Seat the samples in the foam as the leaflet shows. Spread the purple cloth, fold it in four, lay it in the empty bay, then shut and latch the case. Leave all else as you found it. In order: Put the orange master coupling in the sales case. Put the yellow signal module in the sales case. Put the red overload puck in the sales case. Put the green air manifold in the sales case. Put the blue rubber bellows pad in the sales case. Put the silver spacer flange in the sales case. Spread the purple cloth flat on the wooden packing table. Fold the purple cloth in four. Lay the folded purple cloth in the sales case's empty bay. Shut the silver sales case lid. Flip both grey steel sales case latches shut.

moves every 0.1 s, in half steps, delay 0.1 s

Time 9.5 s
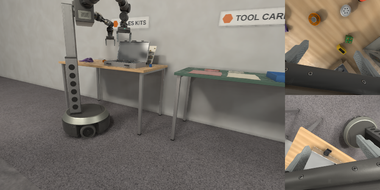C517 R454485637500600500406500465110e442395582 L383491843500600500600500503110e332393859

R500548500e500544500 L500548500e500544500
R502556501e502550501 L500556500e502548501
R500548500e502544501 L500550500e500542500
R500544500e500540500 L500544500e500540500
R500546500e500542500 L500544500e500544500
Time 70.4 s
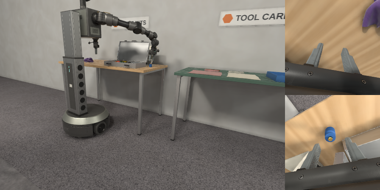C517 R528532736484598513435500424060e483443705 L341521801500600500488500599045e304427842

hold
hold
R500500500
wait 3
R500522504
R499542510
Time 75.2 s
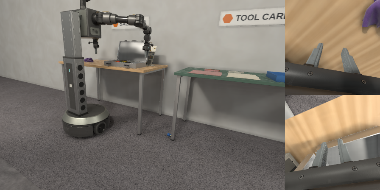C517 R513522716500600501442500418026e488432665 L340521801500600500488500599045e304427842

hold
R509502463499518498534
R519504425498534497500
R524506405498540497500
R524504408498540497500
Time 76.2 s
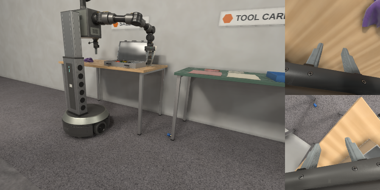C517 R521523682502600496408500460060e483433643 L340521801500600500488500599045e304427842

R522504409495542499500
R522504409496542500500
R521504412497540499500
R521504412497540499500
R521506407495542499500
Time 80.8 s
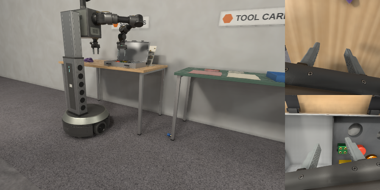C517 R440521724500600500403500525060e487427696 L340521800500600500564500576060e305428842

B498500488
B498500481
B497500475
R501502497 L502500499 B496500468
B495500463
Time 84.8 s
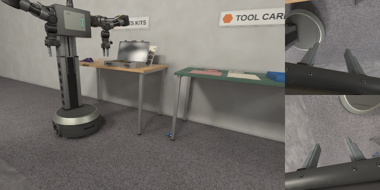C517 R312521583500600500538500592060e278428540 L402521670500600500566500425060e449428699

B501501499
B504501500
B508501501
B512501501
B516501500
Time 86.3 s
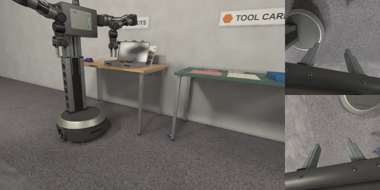C517 R341521562500600500535500594060e308428518 L427521652500600500569500428060e473428683

B551499503
B554500506
B555500508
B558500507
B560499507
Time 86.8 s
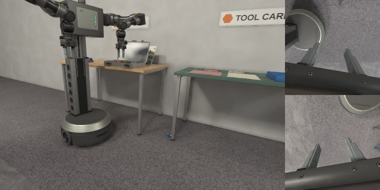C517 R365521544500600500533500594060e333428500 L449521637500600500571500429060e494428668

B562500508
B565500511
B566500511
B569500510
B571500511
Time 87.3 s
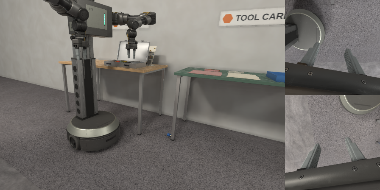C517 R395521524500600500530500595060e364428478 L476521619500600500573500431060e520428652

B572500512
B573500512
B575500512
B574501512
B574501513
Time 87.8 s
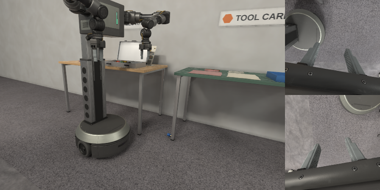C517 R431521502500600500526500596060e402428455 L509521600500600500575500434060e551428634

B576501511
B576500510
R500502500 B577501511
B577501513
B578501512
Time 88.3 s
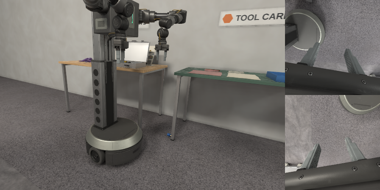C517 R469521480500600500522500598060e443428432 L543521582500600500578500438060e584428618

B576501510
B577501511
B576501511
B576501510
B574501510
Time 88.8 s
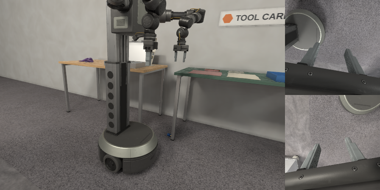C517 R510521460500600500518500598060e486428411 L579521565500600500581500441060e618428603

B573501510
B572501510
B571501510
B569501510
B567500509
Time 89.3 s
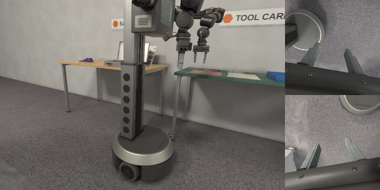C517 R549521442500600500514500599060e527428392 L614521550500600500583500445060e651428589

B566500509
B565501510
B562501511
L501502502 B560500508
B557500507
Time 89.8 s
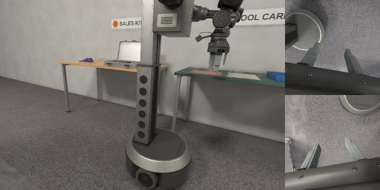C517 R585521428500600500510500600060e564428377 L645521538500600500585500448060e681428579

B555500509
B552501509
B550500508
B547500506
B544500506
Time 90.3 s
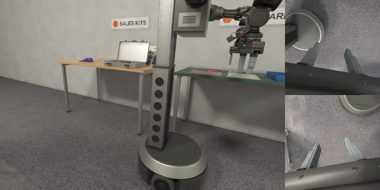C517 R614521417500600500507500600060e595428366 L672521529500600500587500450060e707428571

B541500507
B538500506
B534500506
B531500505
B528500504
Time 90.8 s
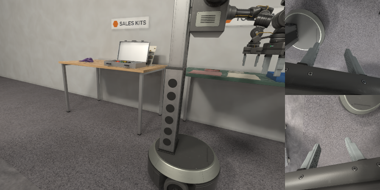C517 R637521409499600500505500600060e619428358 L692521522500600500588500452060e725428565

B525500504
B522500504
B518500503
B514500502
B511500502
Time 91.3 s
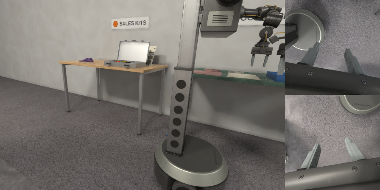C517 R650521405499600500504500600060e633428353 L703521519500600500588500453060e737428562

B507500501
B503500501
B501500502
B500500507
B500500514
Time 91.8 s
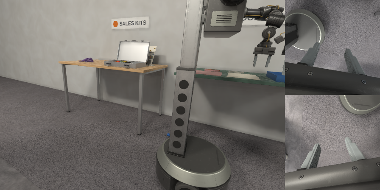C517 R653521404500600500503500600060e637428352 L706521518500600500589500454060e739428561

B500500522
R502502501 B500500529
B500500535
L499502502 B500500542
B500500548
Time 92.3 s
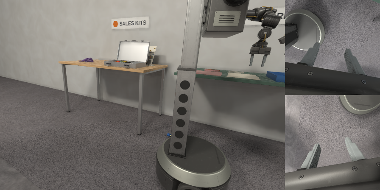C517 R662521409500600500494500600060e650428355 L705521527500600500592500462060e734428573

R500502502 B500500554
R500502502500498500500 L500502502 B500500559
B500500564
B500500569
R500500502 B500500573
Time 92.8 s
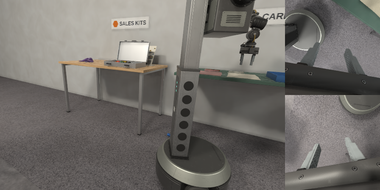C517 R681521423500600500473500596060e680428368 L698521547500600500598500482060e717428599

B500500577
B500500579
R500502500 B500500581
B500500584
B500500585
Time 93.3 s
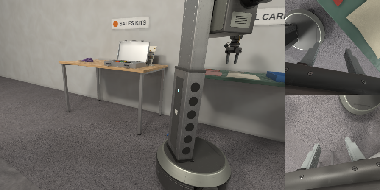C517 R701521448500600500447500585060e716427395 L682521572500600500599500510060e686428627

L497502501 B500500585
B500500586
B500500585
L500502500 B500500584
B500500581
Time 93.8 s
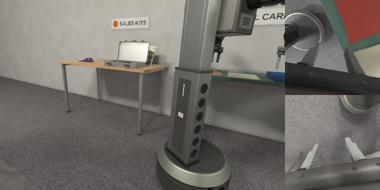C517 R714521482500600500423500563060e745428436 L657521593500600500591500541060e643428646

B500500579
B500500575
B500500572
B500500568
B500500563
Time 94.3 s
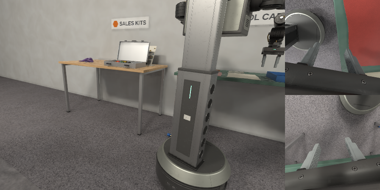C517 R716521514500600500408500539060e759428479 L629521605500600500575500566060e601428651

B500500557
B500500552
L502502499 B500500547
B500500540
B500500533
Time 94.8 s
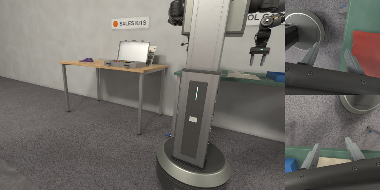C517 R712521538500600500402500518060e761428513 L608521608500600500560500580060e570428647

R501502497 B500500527
B500500519
L502502499 B500500512
R501502497500502500500
hold
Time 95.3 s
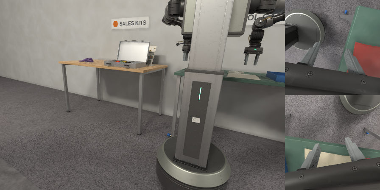C517 R708521547500600500400500509060e759428527 L599521608500600500552500585060e558428644

hold
hold
hold
L460502513500500500496
L422502526
